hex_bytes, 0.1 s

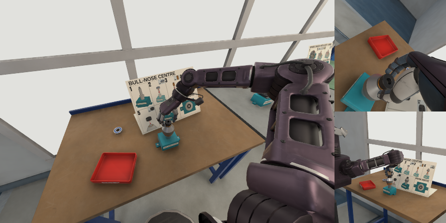R 5 364 333, 1 100 0, -93 1 -37, 36, tips 13 15 105, 20 63 106, 5 63 106, -8 35 50, -18 33 46. Base. Camera 526, 0 67 74, 100 0 0

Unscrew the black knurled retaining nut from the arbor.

7FD8017FB8007F8A149098008008008008008008008008008008008007F880A80E800800800
